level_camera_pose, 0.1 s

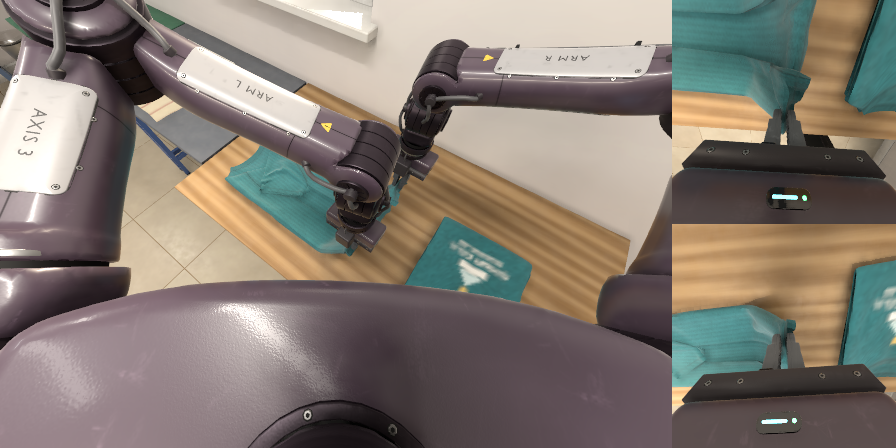R 169 494 364, 0 100 0, 79 0 -61, 8. L 37 494 192, 0 100 0, 80 0 -61, 7. Base. Camera 665, 0 90 44, 100 0 0
R542623341500600500579500439008 L509624298500600500580500439007 B500500500

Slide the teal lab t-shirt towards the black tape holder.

R540621343500600500579500439007 L507621300500600500579500439004
